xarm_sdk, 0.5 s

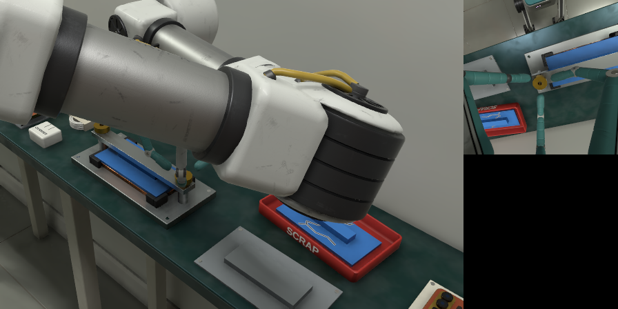R 450 -100 50, 0 0 -100, 71 71 0, 44, tips 0 -28 168, 25 14 168, -25 14 167. Base. Camera -36 -615 623, 62 53 -58, 68 -73 6
arm.set_servo_cartesian([450.0, -100.4, 49.9, 179.8, -0.1, 135.0])
arm.set_gripper_position(214)
arm.move_thumb(0.0, -28.5, 167.7)
arm.move_index(24.7, 13.8, 167.7)
arm.move_middle(-24.7, 14.1, 167.4)
base.move(0.0, 0.0, 0.0)

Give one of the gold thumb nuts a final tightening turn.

arm.set_servo_cartesian([451.0, -101.7, 35.8, 180.1, 0.2, 136.5])
arm.move_thumb(0.0, -28.0, 167.6)
arm.move_index(24.8, 13.8, 167.6)
arm.move_middle(-24.0, 14.3, 167.3)
base.move(0.1, 0.1, 0.0)
